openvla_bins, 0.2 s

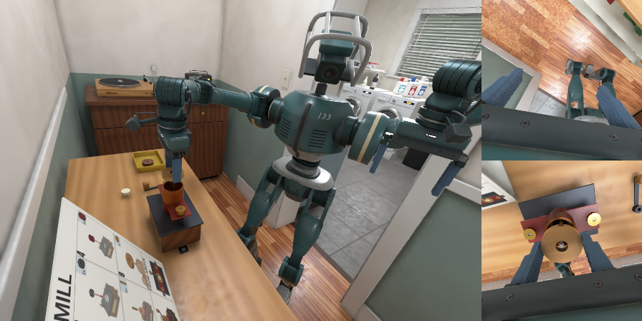R -181 28 582, -13 86 48, -51 -48 72, 57. L 360 39 481, -13 87 47, -82 -36 45, 110. Base. Camera 529, 13 -87 -47

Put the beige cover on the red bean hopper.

128 130 129 128 128 128 109 128 128 128 128 128 128 255 128 128 128
